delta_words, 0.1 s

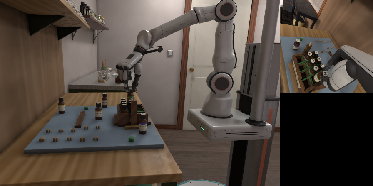R -45 197 1026, 0 100 1, -70 1 -71, 8, tips 21 44 176, 23 84 178, 9 64 89, -14 60 80, -31 60 72. Base. Camera 365, 1 21 98, 100 -2 0

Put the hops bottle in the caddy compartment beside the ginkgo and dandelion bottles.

R down 14 tipaway 0 close 8t502517495i503484494m500500500r500500500l501499501 B500500500
